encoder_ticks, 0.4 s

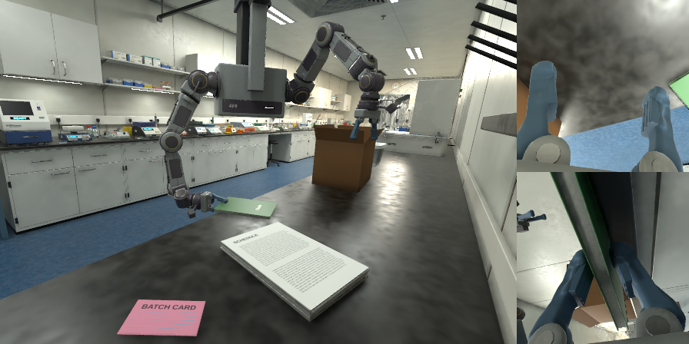R joints 8 32 81 48 -69 -49 -23, 230 -144 6, 51 86 0, 0 0 -100, 12. L joints 144 6 -15 102 -6 -42 -11, 409 314 293, 0 0 -100, 0 -100 0, 72. Torso joints 592. Base. Camera 1139 -289 356, -93 28 -23, 28 96 4
2136,2416,2974,2595,1262,1492,1783,12,3683,2111,1881,3205,1983,1573,1920,72,592,0,0,2048

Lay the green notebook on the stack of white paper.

2213,2490,2853,2748,1261,1591,1734,0,3683,2111,1882,3204,1983,1573,1920,72,592,0,0,2048
